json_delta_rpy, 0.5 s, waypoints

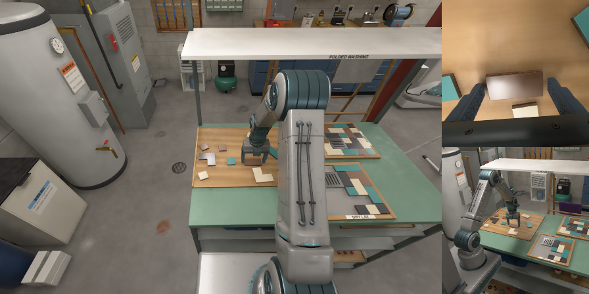R 579 8 28, 0 0 -100, 2 -100 0, 88. Base. Camera 4 151 717, 69 1 -72, 2 -100 0

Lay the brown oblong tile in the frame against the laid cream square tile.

{"arm": {"position": {"x": 0.6, "y": 0.1, "z": -2.2}, "rotation": {"roll": 0.0, "pitch": -0.1, "yaw": 0.3}, "grip": 0.35}, "base": {"forward": 0.2, "left": 0.0, "turn_left": 0.0}}
